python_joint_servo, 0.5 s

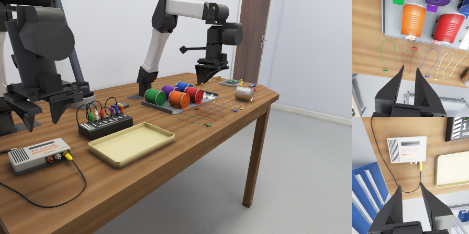R joints 0 25 72 83 87 -3, 396 -295 128, -2 4 -100, -5 100 5, 46. L joints 2 25 73 82 90 0, 398 289 128, 0 -1 -100, 3 100 -1, 31. Camera 878 -446 314, -59 72 -36, 77 64 3
right.servo_j([-0.003, 0.441, 1.260, 1.456, 1.526, -0.050])
right.gripper.move(0.046)
left.servo_j([0.028, 0.433, 1.267, 1.437, 1.564, -0.006])
left.gripper.move(0.031)

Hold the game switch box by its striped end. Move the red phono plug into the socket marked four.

right.servo_j([0.032, 0.328, 1.394, 1.420, 1.383, -0.001])
left.servo_j([0.304, 0.379, 1.329, 1.375, 1.529, -0.136])
left.gripper.move(0.024)
